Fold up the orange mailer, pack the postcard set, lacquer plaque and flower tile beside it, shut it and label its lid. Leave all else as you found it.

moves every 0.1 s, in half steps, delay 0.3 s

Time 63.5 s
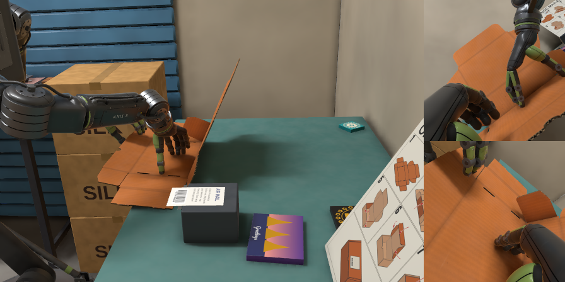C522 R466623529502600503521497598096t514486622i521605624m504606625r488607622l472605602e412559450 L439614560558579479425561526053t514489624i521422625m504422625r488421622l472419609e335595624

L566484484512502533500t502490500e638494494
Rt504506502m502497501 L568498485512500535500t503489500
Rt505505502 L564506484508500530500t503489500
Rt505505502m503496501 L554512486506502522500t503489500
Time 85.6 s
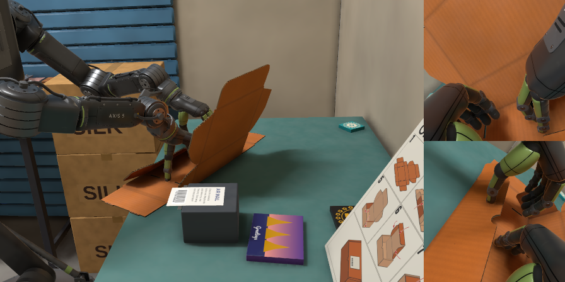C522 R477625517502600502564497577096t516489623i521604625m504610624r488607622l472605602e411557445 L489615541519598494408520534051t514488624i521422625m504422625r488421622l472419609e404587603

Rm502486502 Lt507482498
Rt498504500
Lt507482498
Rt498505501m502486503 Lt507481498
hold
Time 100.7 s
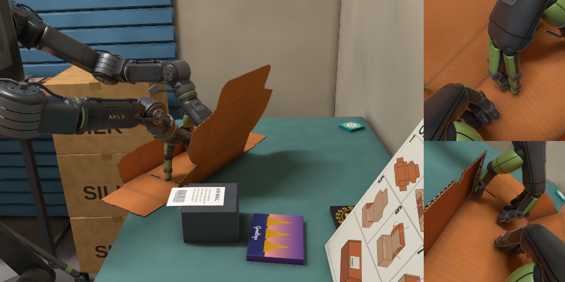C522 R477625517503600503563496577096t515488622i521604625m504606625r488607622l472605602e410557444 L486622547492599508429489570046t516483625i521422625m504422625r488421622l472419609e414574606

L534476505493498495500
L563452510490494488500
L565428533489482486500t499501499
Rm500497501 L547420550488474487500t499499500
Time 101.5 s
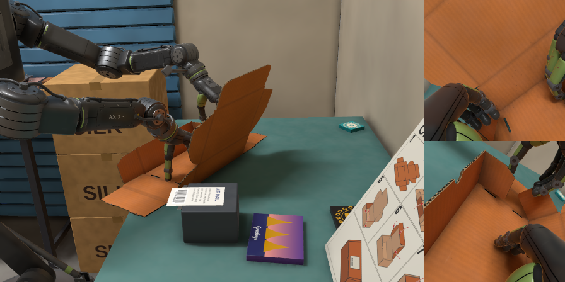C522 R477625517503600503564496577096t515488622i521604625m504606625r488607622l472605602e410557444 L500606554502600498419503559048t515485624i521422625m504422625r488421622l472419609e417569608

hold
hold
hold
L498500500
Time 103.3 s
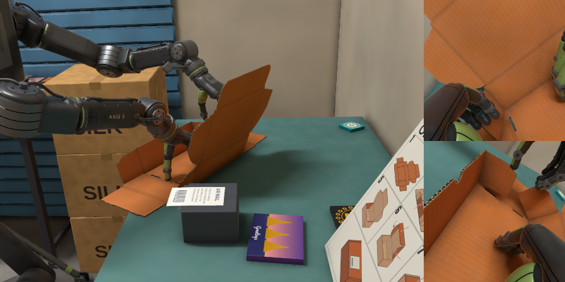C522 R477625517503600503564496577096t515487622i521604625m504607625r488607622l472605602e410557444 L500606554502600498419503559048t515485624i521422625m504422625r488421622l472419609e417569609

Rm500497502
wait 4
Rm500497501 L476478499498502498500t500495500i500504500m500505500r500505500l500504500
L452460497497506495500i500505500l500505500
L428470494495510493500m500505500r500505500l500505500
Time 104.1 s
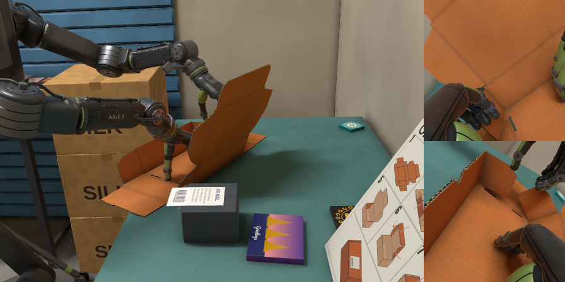C522 R477625517503600503563496577096t515487622i521604625m504606626r488607622l472605602e410557444 L500606554502600498419503559048t515485624i521422625m504422625r488421622l472419609e417569609

L412492489493512493500i500501500m500501500r500503500l500503500
L412508489493512495500t501489498i500505499m500503499
L422518491493512495500t500496500i500502500m500501500
L444532495494508497500t501488498i500507499m500504499
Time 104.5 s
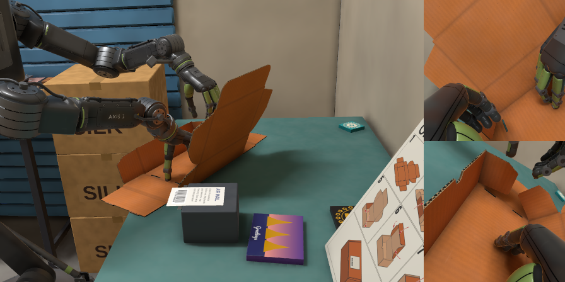C522 R477625517503600503563496577096t515487622i521604625m504606625r488607622l472605602e410557444 L486600553507600494424509564038t515480624i521427625m504427625r488427622l472425609e409573619

L467546500498504500500t499504501i500499501m500500501
L485554503500502500500
L491554504
L495534503
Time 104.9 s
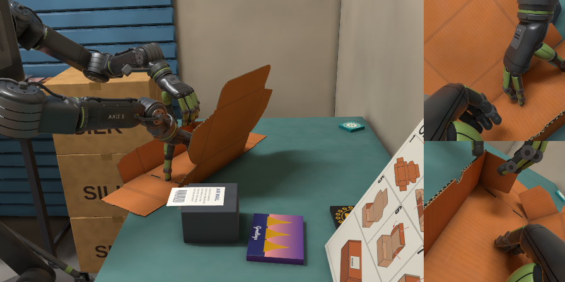C522 R477625517503600503563496577096t515487622i521604625m504607625r488607622l472605602e410557444 L473607551510599490428514568025t516471623i521432625m504430625r488428622l472425609e400578625

hold
hold
hold
hold
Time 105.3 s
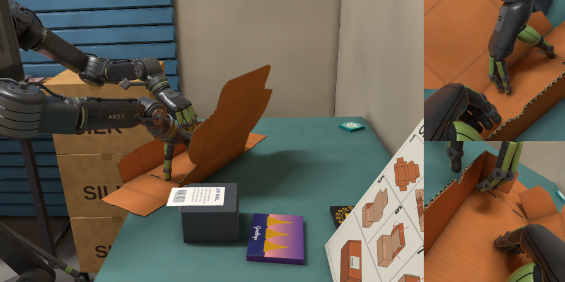C522 R477625517503600503563496577096t515487622i521604625m504607625r488607622l472605602e410557444 L472614552510599491428514568034t515477624i521429626m504429626r488428622l472425609e397580625

hold
hold
L502498500
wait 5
Rt498508503i500497501m500495501r500497500l500498501 L500502498t500498500i500503500m500503500r500503500l500502500
Rt499509503i500488501m500487500r500488500l501491505 L503504496t500495500i500506500m500506500r500505500l500505500
Rt500509502r500488500 L505502497i500506500r500505500l500505500
Rt500507502i500490500m500487501r500489500 L505498497t500496500i500506500m500506500r500505500l500505500
Rt500507502i500488500m500486501r500488500l500491503 L503498496t500496500i500506500m500506500r500505500l500505500
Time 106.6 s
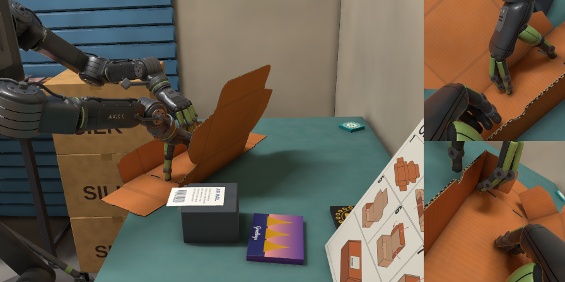C522 R477625517503600503563496577096t515487622i521602625m504606625r488605622l472603603e411557445 L472615552510599490428514568031t515476624i521430626m504430626r488430622l472427609e397580625

R489518494i500487500m500486501r500488500l500489503 L503498494t500496500i500506500m500506500r500505500l500505500
R489504494i500487500m501486501r500489500l500491502 L503498494t500496500i500506500m500506500r500505500l500506500
R491486494i500487500m501487501r500495500l500494500 L503500494t500496500i500506500m500506500r500505500l500506500
R493456495i500494500m500487500r500496500l500496500 L503498494t500501500i500507500m500506500r500505500l500506500
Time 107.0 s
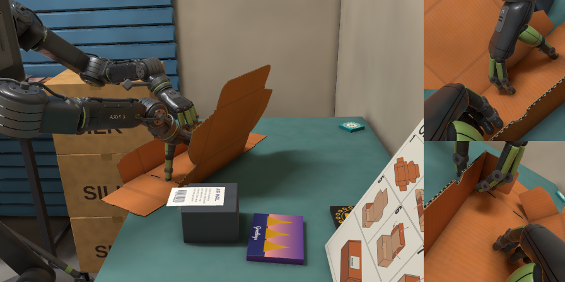C522 R478625518503600503563495578095t515486622i521593625m503599625r488588622l472591608e411557445 L473615551510599490428514568017t515471624i521438626m504438626r488436622l472434609e398580624

R496426497t500503501m500493500r499500500 L503496496i500507500m500506500r500505500l501506500
R496416499t500516502i500494500m500499500r500499500l500498500e507454485 L498496498t500495499i500503499m500501499r500509500l501509500
R496416501t500506500i500497500m500496500 Lt501483496i499507497m500503498r500506500l500505500
R493422503t500509499i500499500r500499500 L498496500t503473490i499511494m500506496r500507499l500505500
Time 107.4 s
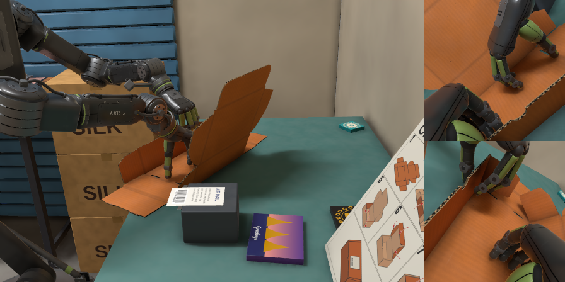C522 R477619517501600502563498578074t515493624i521580625m504583625r488580622l472582609e411553442 L475615550510599491428514568008t515469625i521446626m504446626r488443622l472441609e399580623

R488432500502504500500t500506499 L498494500t504469486i499514492m501508496l500504500
R478454475510520500500t500510499 L492494500500496500500t503473488i499517491
R465480450520538500500t500504500i500498500m500498500 L484496501500492500500t503474488i499519490m501507497r501504498
R457492437527546499500t501516499i500491499m500495499 L475498501500490500500
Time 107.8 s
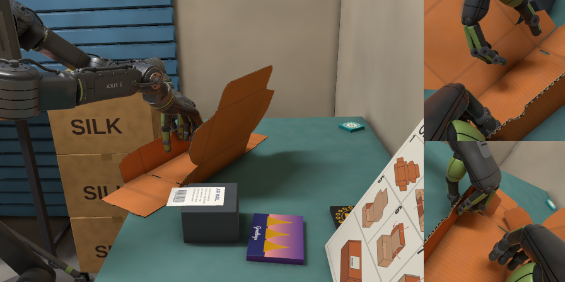C522 R476602517501600502563498578059t515504625i521578625m504579625r488579622l472581609e412544438 L475615550510599490428514568000t515462623i521449626m504450624r488451622l472449610e399580623

R455492436527546499500t500505500i500499500m500499500 L471498502500488500500
R457490439527546499500t501514499i500496500m500498500 L468498506500484500500i499519491
R459492441525548499500t499497501i500505501m500503501 L466500508500482500500
R459494441525548499500t499496500e429520447 L464500509500482500500
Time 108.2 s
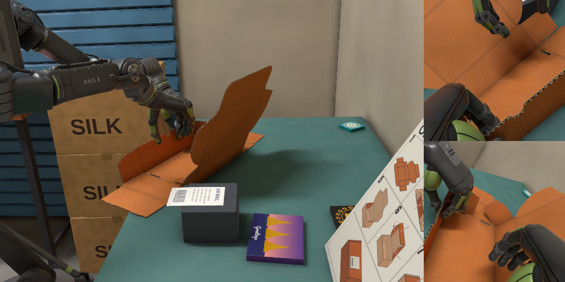C522 R469597507504599516582487556042t516517624i521573625m504576625r487579622l472581609e399546422 L471614551511599491424514564000t515462623i520449625m505450624r488452621l472451610e395582625

R460492445525544499500 L462498509502482500500e478510510
R474494466514526501500 L460498506502480502500e476510508
R492498490504508501500t500499500 L458500506500480502500
L460500508500480500500
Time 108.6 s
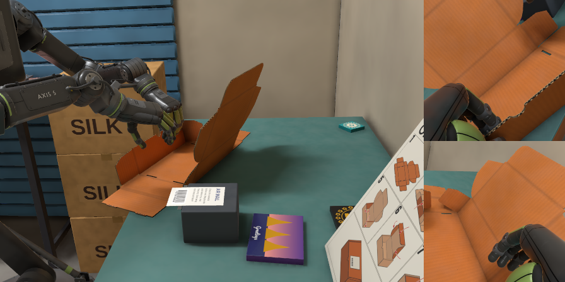C522 R460595494514594531595479521046t515517624i521577626m504578626r487579622l472581609e383551410 L464614552512599492417514553000t516462623i522449625m505450624r488452621l472451610e390584627

L462500509500480500500
R498498502500500500500 L462498507500482500500
L462498507502482500500
L466500506502484502500
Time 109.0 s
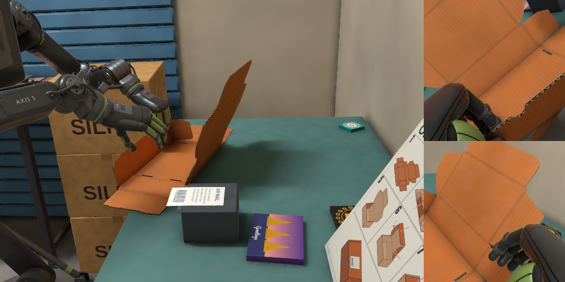C522 R459595491516593534597478513048t515515624i521578626m504578626r487579622l472581609e382551409 L455614554513599494409514540000t516462623i522449625m505450624r488452621l472451610e383588627

L471500504500486502500
L477498504500488500500
L483498503500492500500
L489502502
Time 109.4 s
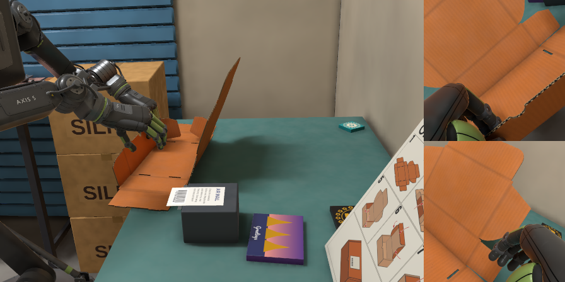C522 R458595491516593534597478513048t515515624i521578626m504578626r487579622l472581609e382551409 L448614555513599496405514528000t516462623i522449625m505450624r488452621l472451610e378590627

L496504501
hold
hold
hold
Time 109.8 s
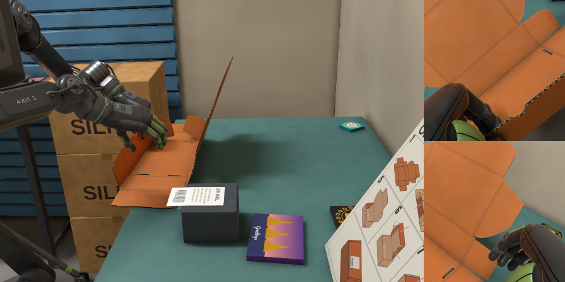C522 R459595491516593534597478513048t515515624i521578626m504578626r487579622l472581609e382551409 L445615556513599497404514523000t516462623i522449625m505450624r488452621l472451610e377591626

L498498502500498500500
Lt501480492i498514493m500505497r500502499
L498498500500500500500t500493498i499505498m500502499r500501500
Lt500501500i500499500m500499500r500499500l500499500
Lt500503500i500497500m500497500r500496500l500496500
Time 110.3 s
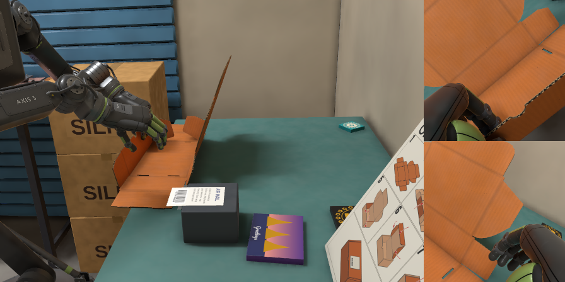C522 R459595491516593534597478513048t515515624i521578626m504578626r487579622l472581609e382551409 L445615556513599497404514523000t516462623i522450625m505450624r488452621l472451610e377592626

Lt500504500i500493501m500495500r500493501l499495500
Lt499516500i500477501m500486500r500479500l500477500
Lt499527500i500471500m500475501r500473501l500470500
Lt500532500i499468499m500464501r500463499l501463497
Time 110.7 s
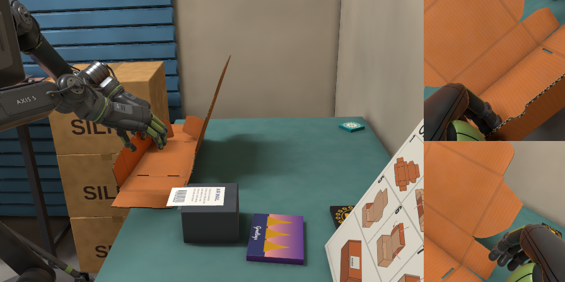C522 R459595491516593534597478513048t515515624i521578626m504578626r487579622l472581609e382551409 L445615556513599497404514523004t516466624i523446626m505447624r488448622l472448609e377592626

Lt500523500i499477499m500473502r500473499l500477497
Li499487499m499482500r500484499l501489497
Ll501496499
Li499499500
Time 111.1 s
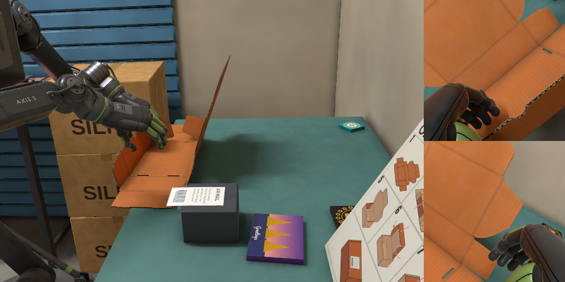C522 R459595491516593534597478513048t515515624i521578626m504578626r487579622l472581609e382551409 L445615556513599497404514523073t515499624i522409626m505411626r488409622l472408608e377592626

hold
Ll500499500
L498494502
L498474502
L500452500
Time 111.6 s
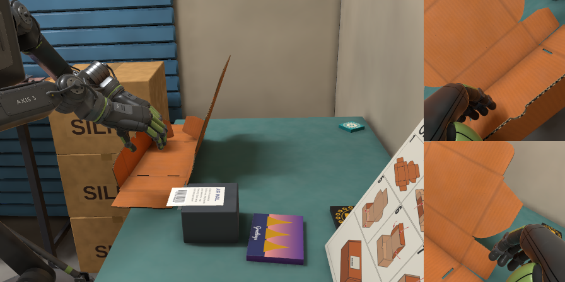C522 R459595491516593534597478513048t515515624i521578626m504578626r487579622l472581609e382551409 L445615556513599497404514523083t515503624i521404626m504404625r488404622l473404606e377592626

L504438499
L508436500500504500500
L518460500502528500500
R500498498502502500500 L529488498506552503500
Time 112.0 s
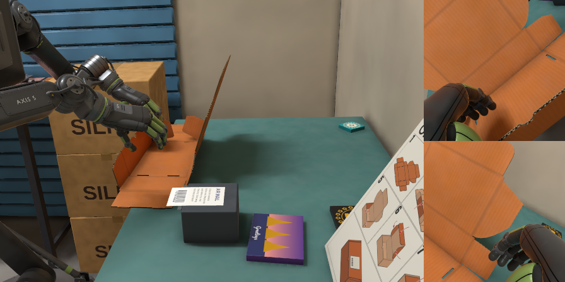C522 R459595491516593534597478513048t515515624i521578626m504578626r487579622l472581609e382551409 L445606556513599497404514523083t515503624i521404626m504404625r488404622l473404607e381590625

R507506487505510507500 L533502498506562503500
R515516474508516512500 L535502499504562503500
R520522471509518514500 L535502499504562503500
R521522474509518514500 L535502499504564503500
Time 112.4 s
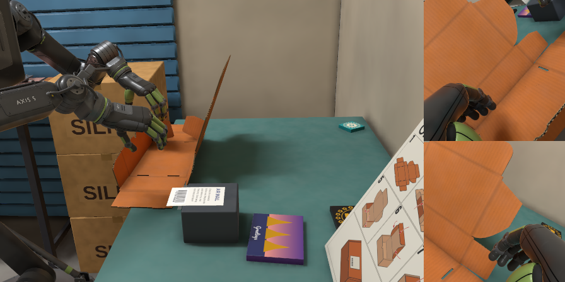C522 R459596490515592535598480509048t515515624i521578626m504578626r487579622l472581609e382551409 L451602555510599496416511552083t515503624i521404626m504404625r488404622l473404607e388583630

R526522483506514511500 L535502499504564503500
R530520492502510509500 L535502499504564503500
R533520498500508508500 L535502497504562503500
R534520503500506508500 L533504496504560503500
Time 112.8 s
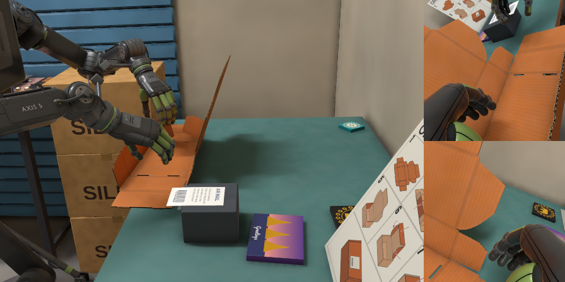C522 R465601485511591539599490496048t515515624i521578626m504578626r487579622l472581609e383553410 L459603555505600496449506586083t515503624i521404626m504404625r488404622l473404607e396575631

R536520503501504506500 L527512497504554503500
R536518503501504506500 L523522498502544500500
R536518505499506506500 L513540498502528500500
R535520507499506506500 L504556501502512500500
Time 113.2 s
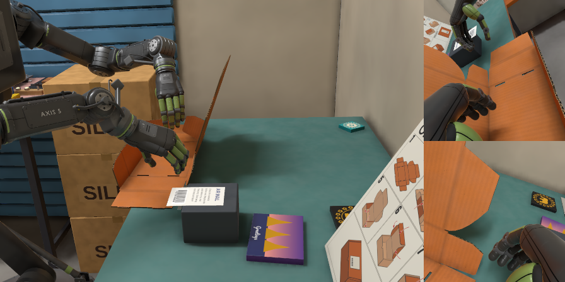C522 R473606485507591540600497491048t515515624i521578626m504578626r487579622l472581609e388555415 L466605554500600498491502600083t515503624i521404626m504404625r488404622l473404607e408571622

R536520505501504506500 L500566502
R532518504501504506500 L498566500500500498500
R520510504 L498552500
L498538500
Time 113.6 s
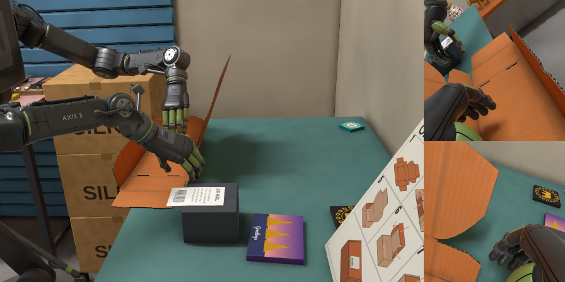C522 R481611486503592540599502488048t515515624i521578626m504578626r487579622l472581609e395556421 L468616554499600499504501600083t515503624i521404626m504404625r488404622l473404607e409573617

L498526500
L498520500
L497520504
L497520506t499496501
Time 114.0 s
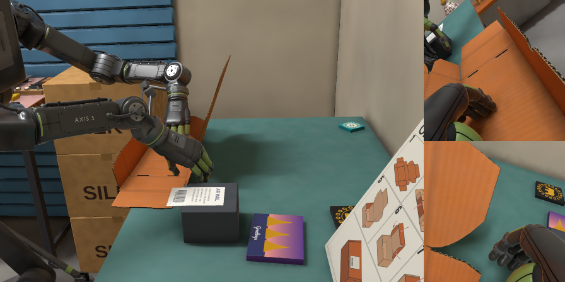C522 R483612487502592540599503487048t515515624i521578626m504578626r487579622l472581609e397557424 L468625553500600499504501600085t516504624i521404626m504404625r488404622l473404607e408576615

hold
Lt499495501
Lt498495501m500499501
Lt498494501
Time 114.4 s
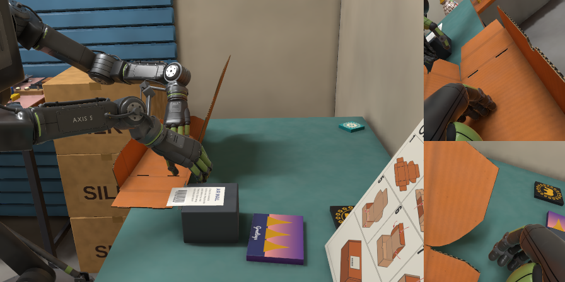C522 R483612486502592540599503487048t515515624i521578626m504578626r487579622l472581609e397557424 L468625553501600499504501600086t516505624i521404626m504405625r488404622l473404607e409576614

hold
R502498502 Lt498493501m499499501
Lt497493501
hold
Lt497492501m499499501
hold
Lt497491501
R499498504 Lm499499501
R491508517
R477528542e504514511 Lt496491500
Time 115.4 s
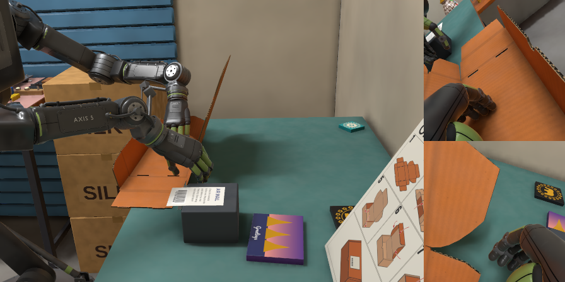C522 R483612487502592540599503487048t515515624i521578626m504578626r487579622l472581609e397557424 L468625553501600499504501600085t516504624i521404626m504404625r488404622l473404607e409576614

R461528545
R444508526503500496500 Lt496490501
R436492516501500496500 Lt496490501
R431490529496500499500 Lm498500501
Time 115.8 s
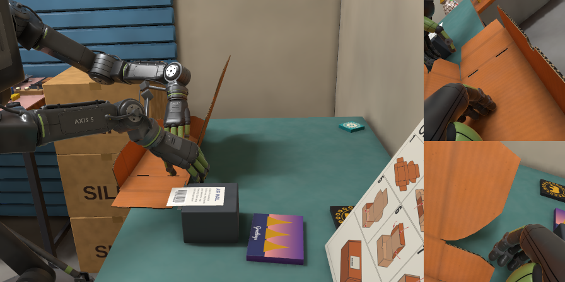C522 R478617494502592540599503487048t515515624i521578626m504578626r487579622l472581609e397560425 L468625553501600499504501600085t516504624i521404626m504403625r488404622l473404607e409576614

R439492549492500500500 Lt496490501
R454498566488500500500 Lm499500501
R473504574486498499500i500499499 Lt496489501
R492510574486498499500e541514561 Lm499501501
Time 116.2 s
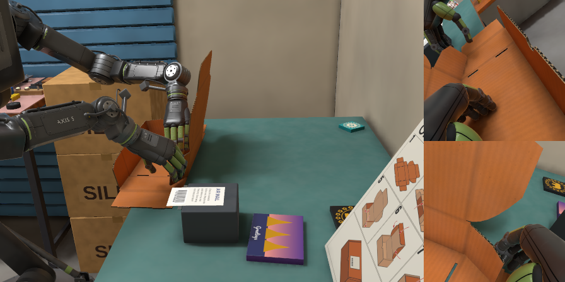C522 R465615499504593538599501486048t515515624i521579626m504578626r487579622l472581609e393563422 L468625553501600499504501600085t515504624i521404626m504403625r488404622l473404607e408576615

R507514567484500499500e542510565
R519514557484500497500e540508567
R528514546487500495500e533504559 Lt496488502
R534514535489500494500i501500501e525504552
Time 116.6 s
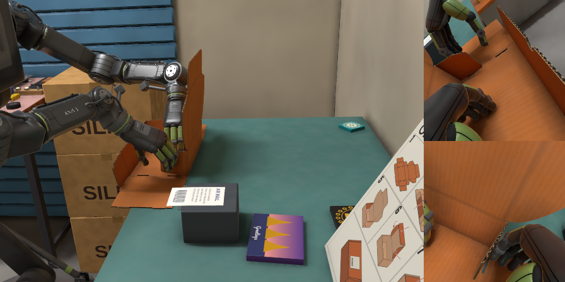C522 R462617515506596526599498486048t515515624i520578625m504578626r487579622l472581609e400566435 L468625553501600499504501600085t515503624i521404626m504403625r488404622l473404607e408576614

R534514523491500494500
R532514514493500495500 Lt497492501m500501500
R525510507 Lt499493501i500502500
R514504503498500498500 Lt500489501i500505501m500503500
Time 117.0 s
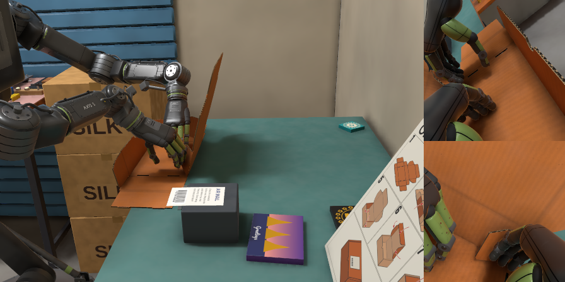C522 R469620522510598518599493486048t515515624i521578626m504578626r487579622l472581609e406567446 L468625554501600499504501600084t515503625i521404626m504403625r488404622l473404607e409576614

Rm500501500 Lt500486501i500506501
R500500500 Lt500486501
Lt499487501i500503500
Rm500502500 Lt499489501
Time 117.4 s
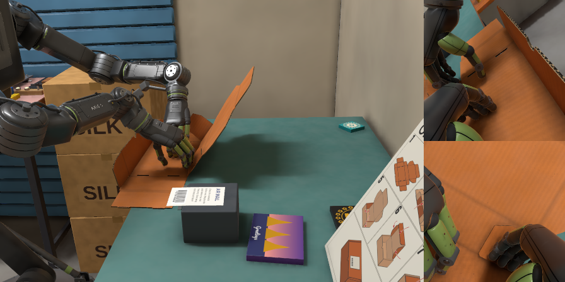C522 R472621523511598517599491487047t515515624i521578626m504578625r487579622l472581609e407568449 L468625553501600500504500600083t516503624i521408626m504403625r488404622l473404607e409576614

Lt499490501i500502500
Lt499491501i500501500
R486486489498500500500 Lt499493501i500499500m500502501
R461462470496500499500 Lt499494501
R460440453497500495500 Lt499495501i500498500m500501501
R483426440495500493500m500499500e490460439 Lt499496500
R500438447495500495500
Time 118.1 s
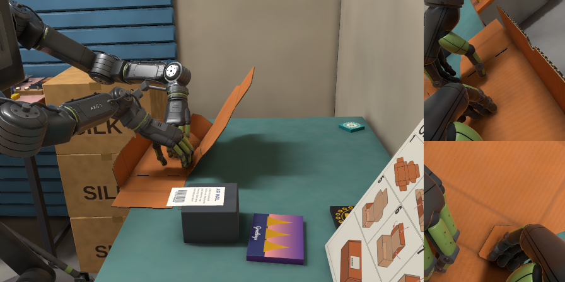C522 R469619521512598516599490487048t515515624i521578626m504579625r487579622l472581609e406567445 L468625553500600500504500600083t516503624i521408626m504404625r488404622l473404607e409576614

R503468474 Lt499493501i500501500
Lt499494501
Li500499500
Lt499495501m499500500
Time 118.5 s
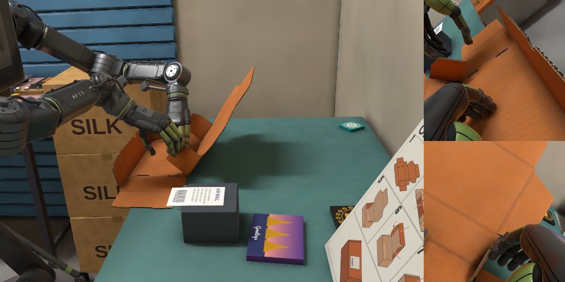C522 R466606510516598513598486487048t515515624i521578626m504578625r487579622l472581609e404561435 L468625553501600499504501600084t516505624i521406626m505404625r488404622l473404607e409576614

R506506491512496502500 Lt499496501
R514518472533490508500
R520526461549486512500
R526528460555486513500 Lt499495501
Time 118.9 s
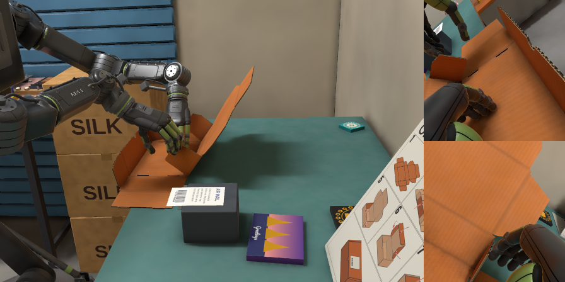C522 R467607509515598516598487488048t515515624i521578626m504578625r487579622l472581609e403561434 L468625553501600499504501600084t516504624i521405626m504404625r488404622l473404607e409576614

R531530467555490511500 Lt499494501i500501500
R539532479555496509500 Lm500500501
R542530486551500508500 Lt499493501
R540526492546504507500e505516515
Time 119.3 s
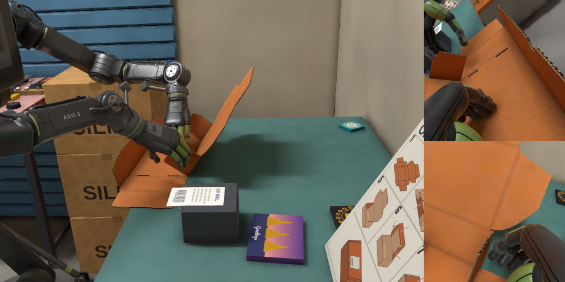C522 R472613503503585552600500495048t515515624i521578626m504578625r487579622l472581609e394562423 L468625553501600500504500600085t516505624i521406626m504405625r488404622l473404607e409576614

R540524496538508505500e499542528
R530520512528504503500e498554540 Lt499494501
R518510534516496501500
R501498537505492495500
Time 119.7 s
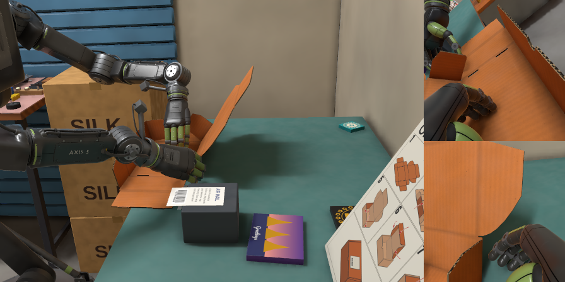C522 R480618502500563578600508494048t515515624i521578626m504578625r487579622l472581609e394567427 L468625553501600499504500600084t516505624i521406626m505405625r488404622l473404607e409576614

R486490520500488490500
R477484504501482482500
R470486498502476478500
R470492498501476476500
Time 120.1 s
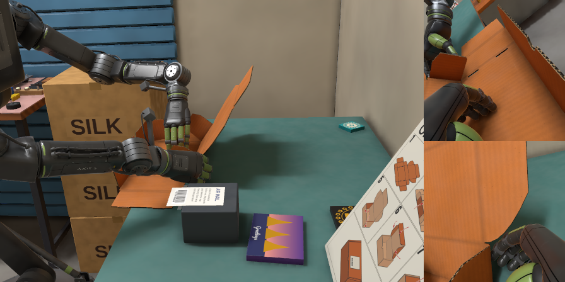C522 R481618508497557582600503502048t515515624i521578626m504578625r487579622l473581609e393573432 L468625553501600499504501600084t517504624i521406626m505404625r488404622l473404607e409576614

R474498499501478476500i499499499
R479500502501482482500
R489500502502490490500
R506500501500500500500
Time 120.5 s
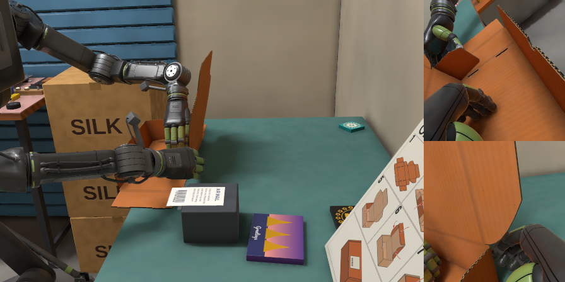C522 R475616507493557582598487517048t515515624i521579626m504578625r487579622l473580609e387580432 L468625553501600499504501600084t517504624i521406626m505404625r488404622l473404607e409576614

R522502500496506507500
R522500482494510511500
R505498454492514511500
R495498454493512505500i501500501
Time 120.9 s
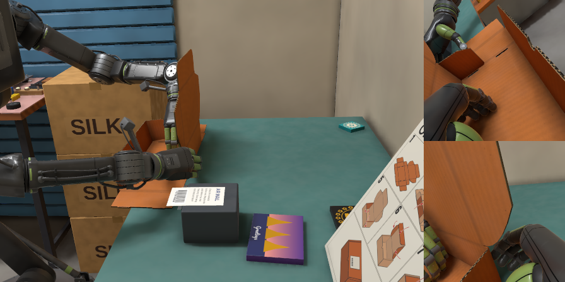C522 R476617507493558581597486519048t515515624i520578625m504578625r487579622l473580609e388580434 L468625553501600499504501600084t516504624i521406626m505404625r488404622l473404607e409576614

R496498479
R498500498498500502500
hold
R500498502500500500500
